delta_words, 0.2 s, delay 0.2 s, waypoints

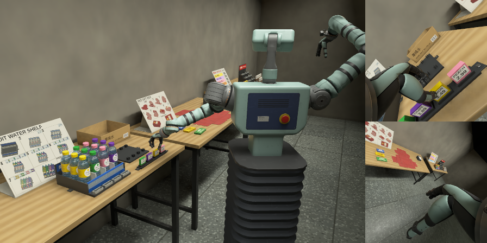R 802 148 1749, 0 100 0, -2 0 100, 81, tips 13 -10 103, 18 89 104, 3 90 105. L -162 694 1688, -15 99 8, 86 17 -47, 26, tips 13 -20 105, 18 -58 106, 3 -59 105. Base. Camera 759, 0 30 95, 100 0 0

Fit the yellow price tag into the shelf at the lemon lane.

R tipaway 0t500500500 L down 22 away 2 close 12t500494500i500506500m500505500 B499499500
